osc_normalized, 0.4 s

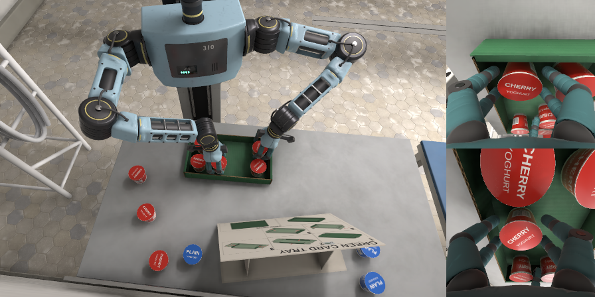R 362 27 901, 5 17 -99, -97 26 0, 59, tips 18 -38 131, 19 37 131, -19 37 131, -19 -37 131. L 323 204 897, -7 -25 -97, 97 -25 -1, 60, tips 19 38 131, 19 -38 131, -19 -38 131, -19 38 131. Base. Camera 799 -27 1799, -48 8 -87, 16 99 1

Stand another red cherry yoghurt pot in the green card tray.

[0.000, -0.223, 0.284, -0.028, 0.002, -0.003, -0.14, 0.000, -0.013, 0.000, 0.000, 0.017, 0.000, 0.000, 0.016, 0.000, 0.000, -0.018, 0.000, -0.003, 0.004, 0.197, 0.000, 0.000, 0.000, -0.08, 0.000, 0.000, 0.000, 0.000, 0.012, 0.000, 0.000, 0.000, 0.000, 0.000, 0.000, 0.000, 0.000, 0.000, 0.000]
